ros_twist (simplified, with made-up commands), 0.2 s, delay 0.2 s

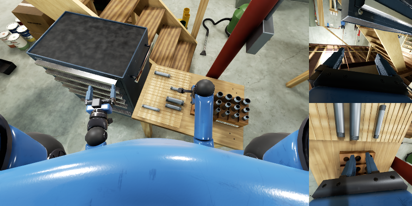R 423 -226 918, 25 -9 -96, 97 0 25, 31. L 397 244 1078, 99 9 -5, -9 100 0, 94. Base. Head 0 66. Camera 90 0 1601, 41 0 -91, 0 -100 0

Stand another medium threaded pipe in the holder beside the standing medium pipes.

right_twist: {linear: {x: -0.042, y: 0.110, z: -0.023}, angular: {x: 0.98, y: 0.11, z: -0.14}}
right_gripper: {position: 0.031}
left_twist: {linear: {x: 0.000, y: 0.000, z: 0.000}, angular: {x: 0.00, y: 0.00, z: 0.00}}
left_gripper: {position: 0.094}
cmd_vel: {linear: {x: 0.000, y: 0.000}, angular: {z: 0.00}}
head: {pan: 0.00, tilt: 0.00}
